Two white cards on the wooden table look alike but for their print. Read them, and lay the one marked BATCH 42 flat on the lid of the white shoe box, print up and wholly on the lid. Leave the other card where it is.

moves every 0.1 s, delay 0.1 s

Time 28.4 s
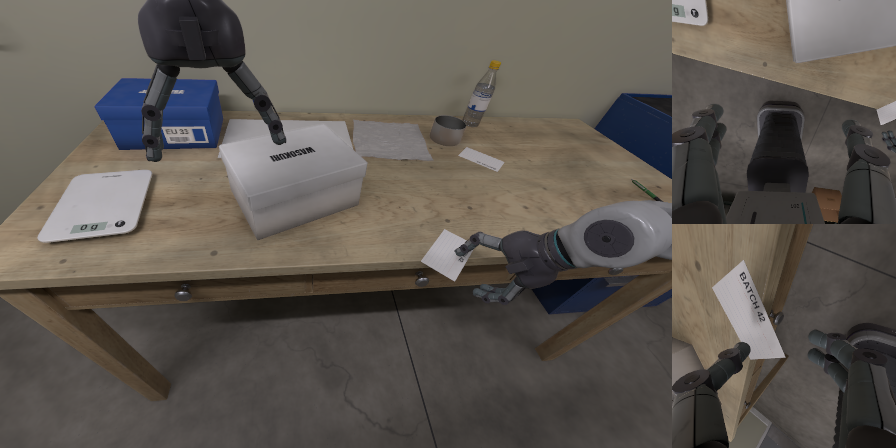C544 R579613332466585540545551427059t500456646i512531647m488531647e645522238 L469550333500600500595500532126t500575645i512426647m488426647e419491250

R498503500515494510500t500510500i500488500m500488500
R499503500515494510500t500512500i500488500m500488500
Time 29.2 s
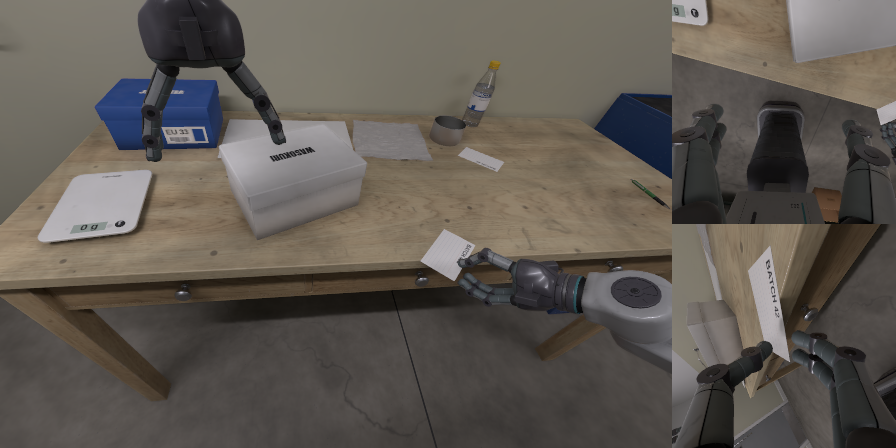C544 R577616334439553560535585461022t500477645i512516647m488516647e648558216 L469550333500600500595500532126t500575645i512426647m488426647e419492250

R497502500508497505500t500505499i500498499m500498499
R497502501506498504500t500501500i500501500m500501500
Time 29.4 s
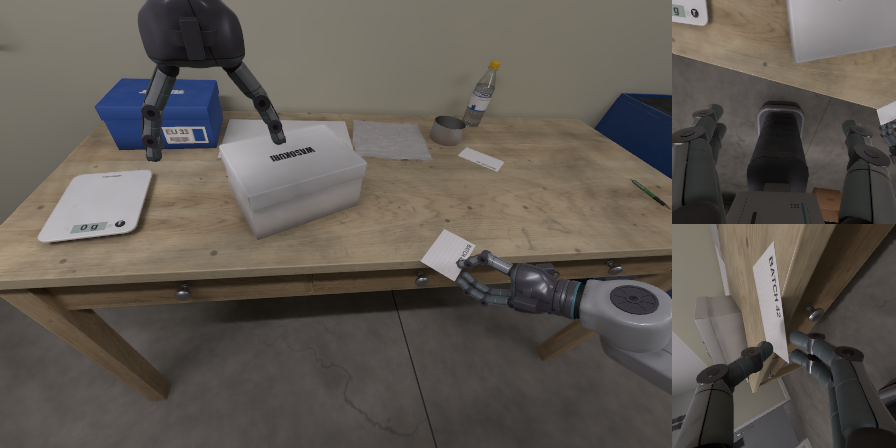C544 R576617335436547561533588467016t500481645i512515646m488515646e646566213 L469550333500600500595500532126t500575645i512426647m488426647e419492250

R497502501504498503500t500501500
R497502501t500501501
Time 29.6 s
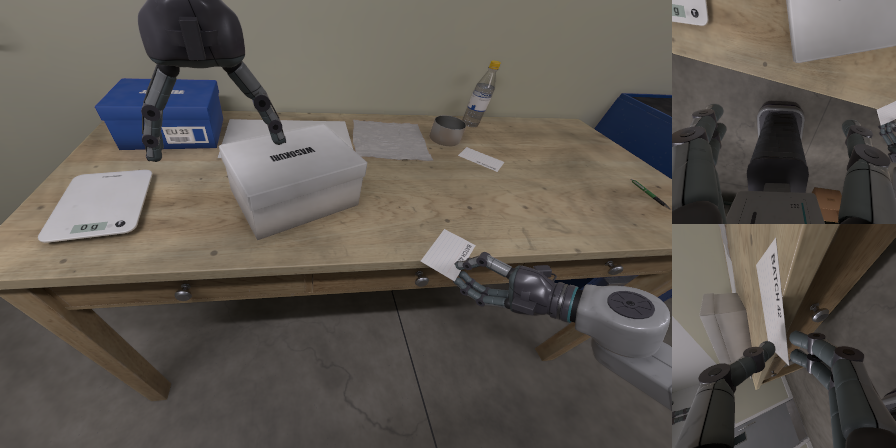C544 R576618335434543562531590470017t500481645i512515646m488515646e645570212 L469550333500600500595500532126t500575645i512426647m488426647e419492250

R497501501501500501500
R496500501501500500500
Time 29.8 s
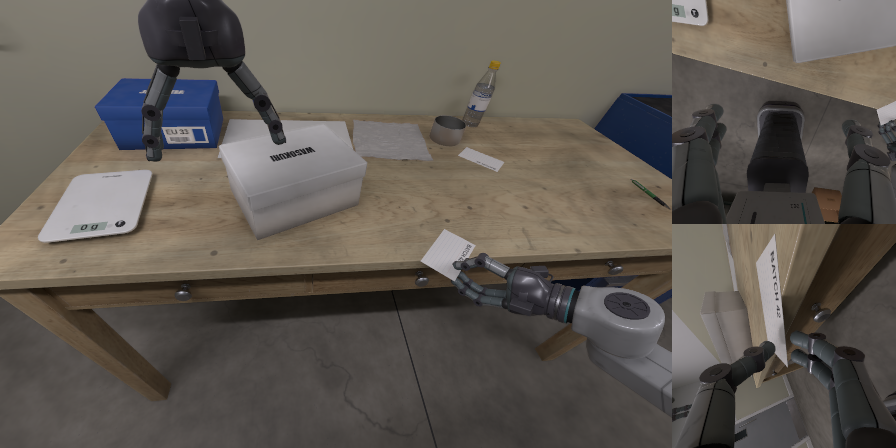C544 R575618336434542562531591471016t500482646i512515646m488515646e645571213 L469550333500600500595500532126t500575645i512426647m488426647e419492250

R496500502
R496499502
